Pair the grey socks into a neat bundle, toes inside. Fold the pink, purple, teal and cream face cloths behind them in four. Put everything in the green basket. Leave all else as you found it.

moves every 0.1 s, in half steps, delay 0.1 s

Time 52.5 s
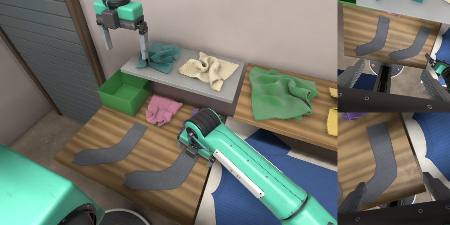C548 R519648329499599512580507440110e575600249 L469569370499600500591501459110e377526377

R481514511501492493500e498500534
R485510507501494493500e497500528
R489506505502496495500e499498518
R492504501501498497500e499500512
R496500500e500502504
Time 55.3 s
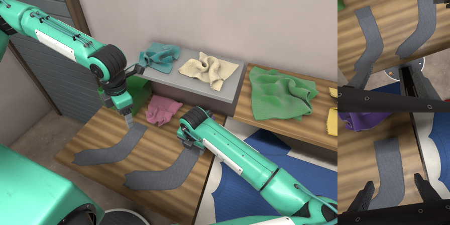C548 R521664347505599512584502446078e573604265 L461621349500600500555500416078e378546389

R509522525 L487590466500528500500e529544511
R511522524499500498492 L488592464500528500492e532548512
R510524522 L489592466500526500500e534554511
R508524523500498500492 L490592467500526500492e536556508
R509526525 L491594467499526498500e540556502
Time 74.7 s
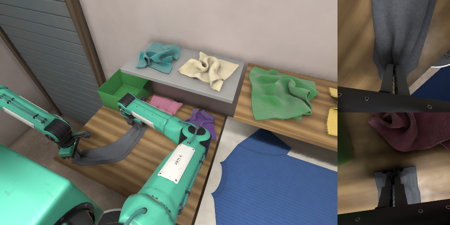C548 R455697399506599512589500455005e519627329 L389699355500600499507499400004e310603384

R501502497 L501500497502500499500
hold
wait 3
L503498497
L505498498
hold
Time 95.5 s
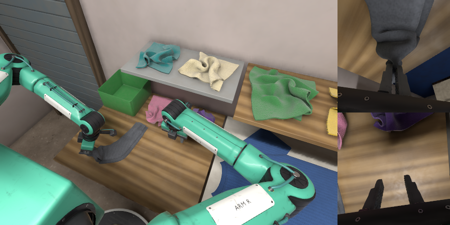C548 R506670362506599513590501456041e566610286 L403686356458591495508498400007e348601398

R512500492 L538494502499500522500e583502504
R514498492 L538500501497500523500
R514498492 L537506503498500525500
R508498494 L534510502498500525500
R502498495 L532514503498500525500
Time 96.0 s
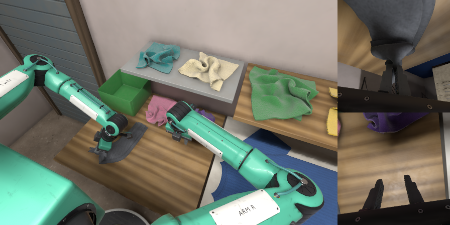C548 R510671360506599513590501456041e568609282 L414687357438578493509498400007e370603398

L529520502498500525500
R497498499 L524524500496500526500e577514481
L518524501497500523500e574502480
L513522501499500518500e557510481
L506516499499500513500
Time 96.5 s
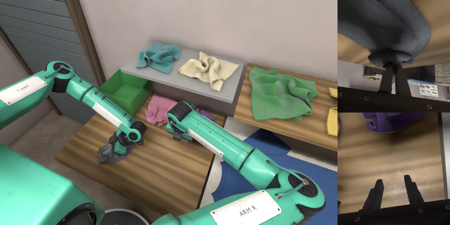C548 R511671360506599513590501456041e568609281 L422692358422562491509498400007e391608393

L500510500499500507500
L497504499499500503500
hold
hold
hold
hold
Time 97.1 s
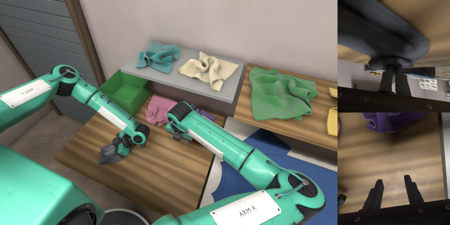C548 R511671360506599513590501456041e568609281 L422694358418557491510498400007e395610391

R496498500
hold
R496498500
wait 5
L500500500501500497500
L502498499501500493500
L504494500501500488500
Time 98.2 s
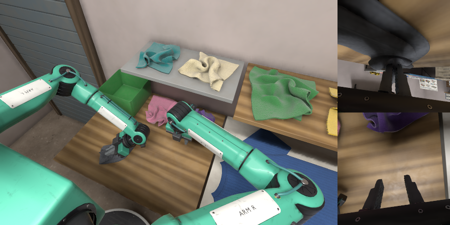C548 R510671360506599513590501456041e568609282 L422694358419557491510498400007e395610391

L507494501502500484500
L509494500502500479500
L509496500503500477500
L509498500502500475500
L508502499502500475500
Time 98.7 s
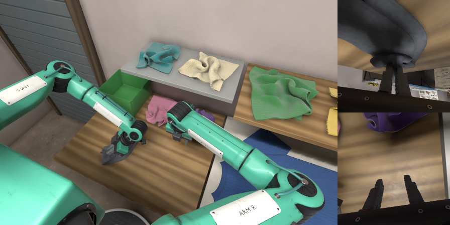C548 R510671360506599513590501456041e568609282 L425693359428569492509498400007e391607394

L506504499503500477500
L504504500503500477500
L504504500503500479500
L502504499502500481500e478492505
L502502499501500488500
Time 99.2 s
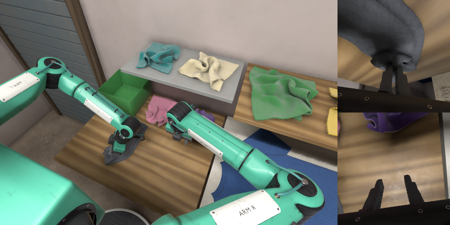C548 R510671360506599513590501456041e568609282 L427694359445583494508499400007e383605396

L500502500501500493500
L499500498
L499498498499500498500
hold
hold
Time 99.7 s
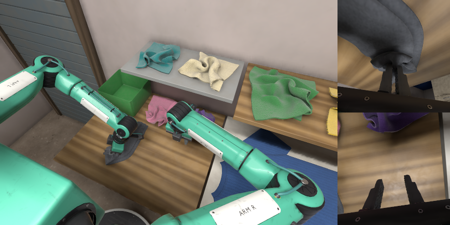C548 R510671360506599513590501456041e568609282 L428695359451587495508499400007e380603397

hold
hold
L496500500
L496502500
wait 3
L497498499500500500533
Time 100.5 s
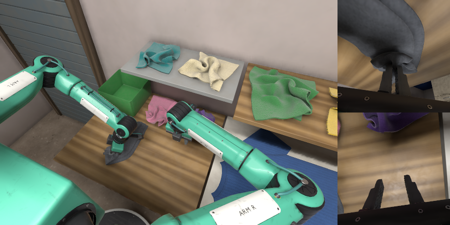C548 R510671360506599513590501456041e568609282 L427695359451587495508499400007e380604397

hold
hold
hold
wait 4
L499494498501500497500
L500488500500500496500
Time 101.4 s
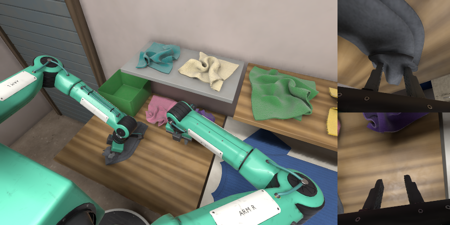C548 R510671360506599513590501456041e568609282 L427695359451587495508499400040e380604397

L500476500500500491500
L497464499502500486500
L497458499503500483500
L499458498502498481500
L497464499503492483500
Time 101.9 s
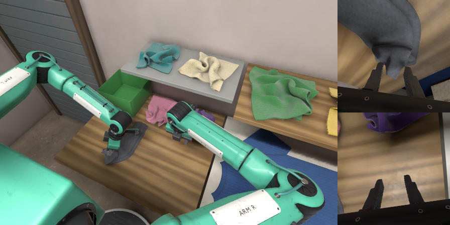C548 R510671360506599513590501456041e568609282 L428688359460591496508499400040e374599398

L493472499504484485500
L488476497506478484500e451482504
L480480496506476484500e446486502
L472480497506476484500e440490499
L469480499506476484500e433488497
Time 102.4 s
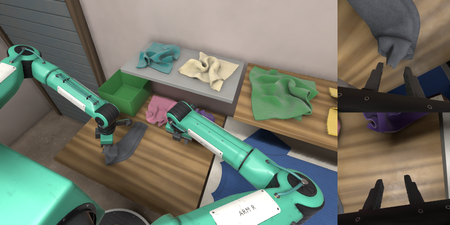C548 R510671360506599513590501456041e568609282 L425680359475597496523502403040e361594399

L462484499506476484500
L457488497505476487500
L451488498505476487500
L449490499506476484500
L451492498505478487500
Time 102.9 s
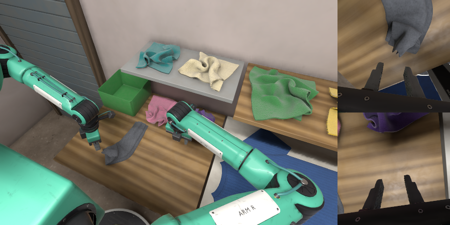C548 R510671360506599513590501456041e568609282 L415676359491600497545502411040e340592397

L457496497504482489500
L469498499504488494500
L482500499503494497500
L493500499499496498500
L497498499
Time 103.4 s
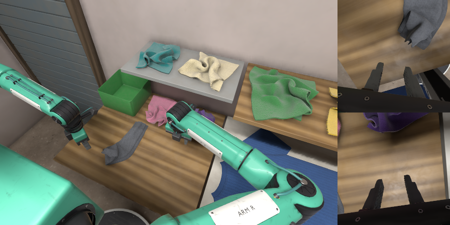C548 R510671360506599513590501456041e568609282 L405675358500600500558500418040e323592392

L499498498500500500500
hold
hold
L501498497500498500500
L503498497500492500500
L506500495501486497500
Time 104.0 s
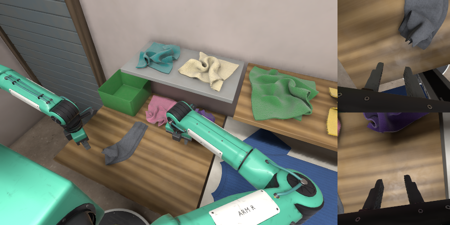C548 R510671360506599513590501456041e568609282 L405675358500600500559500419040e323593391

L508500494500480496500
L510500493498474496500e505504502
L512502492498470496500e508506503
L513504494498470495500e504510500
L513504494498470495500
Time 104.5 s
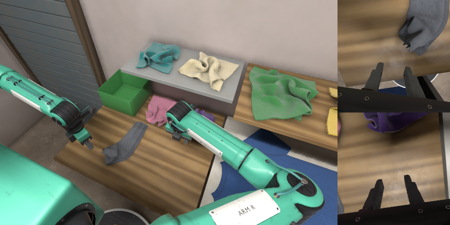C548 R510671360506599513590501456041e568609282 L408676357503600500575497433040e324594392

L513504494498470496500
L513506494500470496500
L513508494499468494500
L513508494498468495497
L511510495498470495500
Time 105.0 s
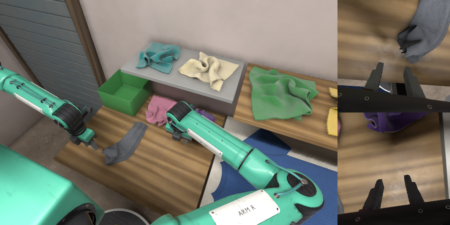C548 R510671360506599513590501456041e568609282 L411678356508600500590493458040e325599392

L511510495500470496500
L511510495500470496500
L513510494498470495500
L511512495498468495500e505518498
L512512497498468495500e506514499
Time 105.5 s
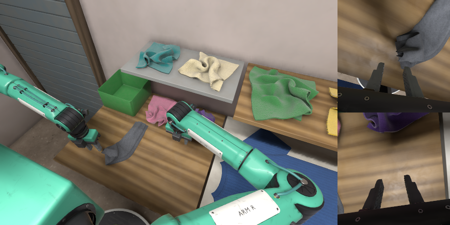C548 R510671360506599513590501456041e568609282 L415681355512599501598488486037e326604391

L512514497498470496500
L509514496500470496500
L509514496499472494500
L510514498498474495500
L510520498499484498500
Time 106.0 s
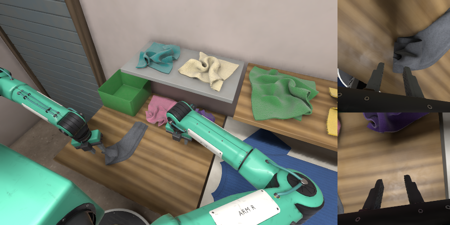C548 R510671360506599513590501456041e568609282 L418685355516599504597483516037e327610391

L510524498
L510528498
L508532499
L506530499e513512501
L506528499
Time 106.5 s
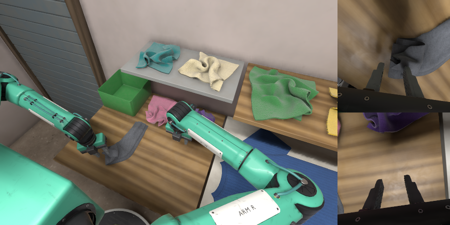C548 R510671360506599513590501456041e568609282 L421692355516599504596483522037e330616390

L504518500
L502510499
hold
hold
L499500498
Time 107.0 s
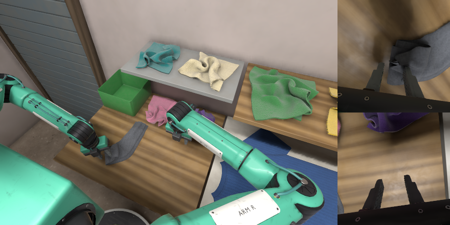C548 R510671360506599513590501456041e568609282 L422697355517599505596483522037e332618390

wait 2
L499500498
L499502498
hold
L502502499
hold
L499502498
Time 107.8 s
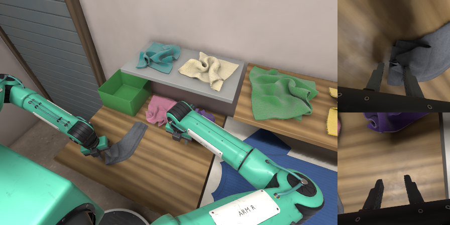C548 R510671360506599513590501456041e568609282 L422697355517598505596483522037e332618390

hold
L499502498
hold
L499502498
L499502498
L499502498
L499502498
L499504498
hold
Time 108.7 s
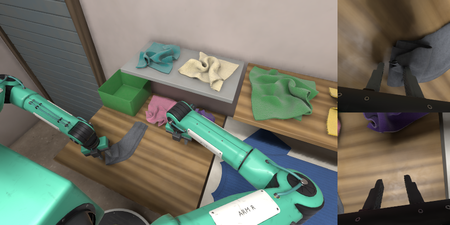C548 R510671360506599513590501456041e568609282 L422698355517598505596483522037e332619390

hold
hold
L499502498500500500493
hold
hold
hold
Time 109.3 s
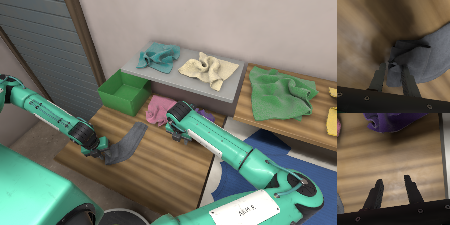C548 R510671360506599513590501456041e568609282 L422698355517598505596482522030e332619390

L499502498498498501494
L499504498
hold
hold
L497504497501500502494
hold
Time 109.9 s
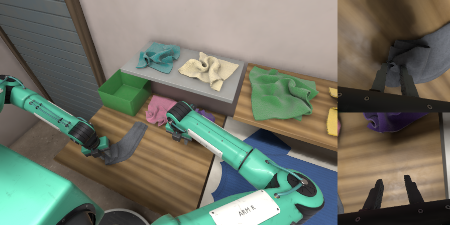C548 R510671360506599513590501456041e568609282 L423698355517598505596482523025e332619390

hold
hold
L497504499498500501493
hold
hold
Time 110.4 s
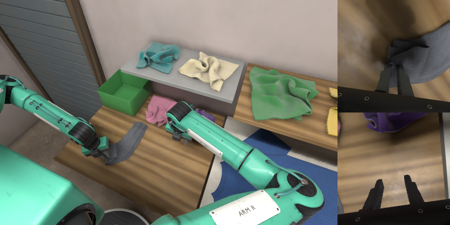C548 R510671360506599513590501456041e568609282 L423698355517598505596482523013e332619390

hold
L495504498501500502493
L495506498501500502493
L497506499
L497504499498500501500
hold
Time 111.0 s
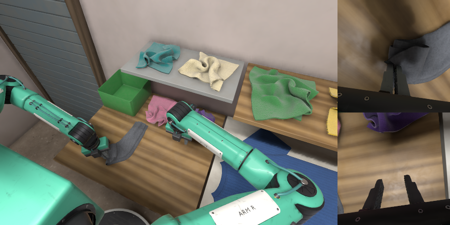C548 R510671360506599513590501456041e568609282 L423698355517598505596482522004e332619390

hold
hold
hold
hold
hold
hold
hold
L497504499
hold
hold
hold
hold
hold
hold
hold
hold
hold
hold
hold
hold
hold
L497506499
hold
L497504499
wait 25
L497498499499498503500
L497496499498496505500
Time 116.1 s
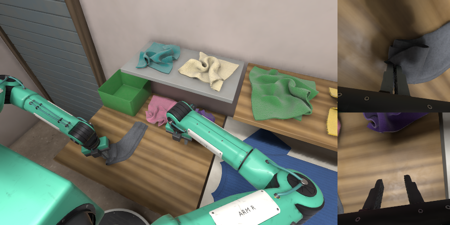C548 R510671360506599513590501456041e568609282 L423698355517598505596482522004e332619390

L501490502495494509495
L503482503493492510500
L506474504492490512500
L508472503490490516500
L509470505490490516500
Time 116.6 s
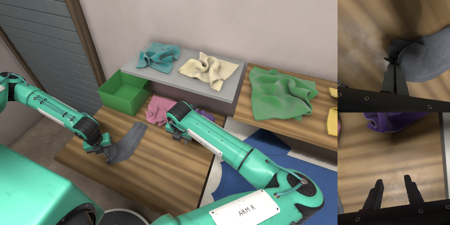C548 R510671360506599513590501456041e568609282 L424694356508600500595493530002e336617392

L510472508490488518500
L515474509490488518500
L516476510490488516500
L517476512490488516500
L517478512490488516500e537486509
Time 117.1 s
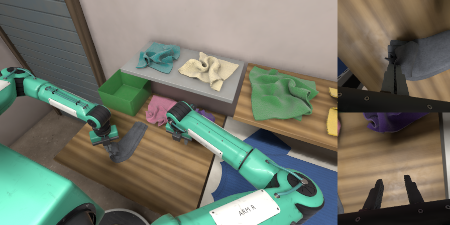C548 R510671360506599513590501456041e568609282 L427687359492599490591511540002e345614395

L519482513490488518500e542486510
L521486512490488518500
L522488514490488516500
L521490517490488516500
L520494515489488518500
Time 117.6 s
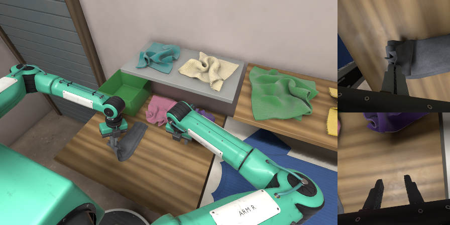C548 R510671360506599513590501456041e568609282 L433683363479595478582529548002e356611397

L520498515489488518500
L520502515490488516500
L517504514491488515500
L517508512490486518500
L517512512490486518500
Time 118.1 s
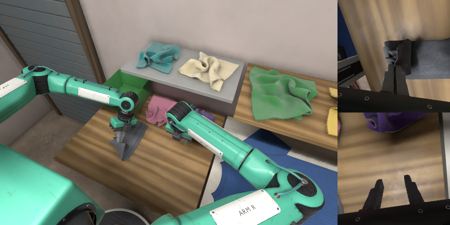C548 R510671360506599513590501456041e568609282 L439683367467588466570547554002e366613396

L514514511490488516500
L513516509490488516500
L510520508490488518500
L507520506490488518500
L506520504491490515500
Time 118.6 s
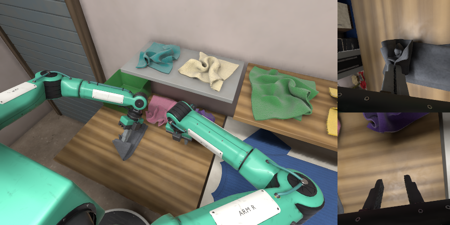C548 R510671360506599513590501456041e568609282 L443688371458577452554564555002e376618394

L503518503492492512500
L501512502494494507500
L500508500497496503500
L499502498499498503500
L497500499
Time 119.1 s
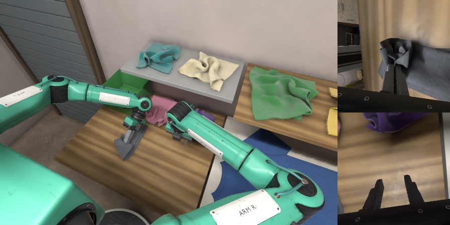C548 R510671360506599513590501456041e568609282 L444692371455571445545571555002e381622392

hold
L497498499
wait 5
L500498500503502497500
L504500498506504495500
L508504499509508491500
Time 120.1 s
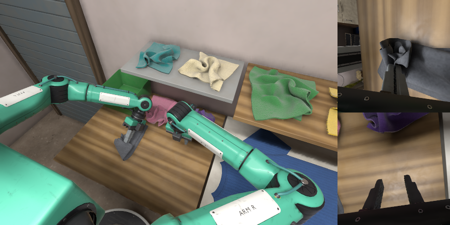C548 R510671360506599513590501456041e568609282 L444692372455572447546570555002e381622392

L510506498510510489500
L506504499508510490500
L504502500506506493500
L502500499503502497500
hold
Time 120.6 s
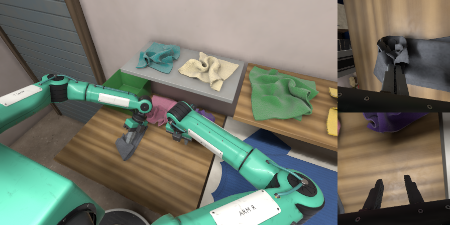C548 R510671360506599513590501456041e568609282 L447693372457579455555562556002e382621392

hold
L497498499500500500518
hold
hold
hold
